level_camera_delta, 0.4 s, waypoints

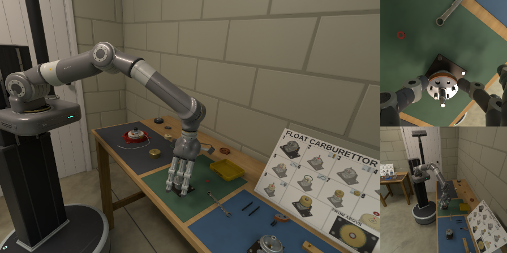R 20 492 682, -1 100 -2, -32 -3 -95, 49, tips 0 -39 176, 30 99 175, 0 34 178, -30 97 176. Base. Camera 1418, 3 37 93, 100 -8 0

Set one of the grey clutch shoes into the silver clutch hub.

R500500500500499499509t500495500i500500500m500505500r500500500 B500500500
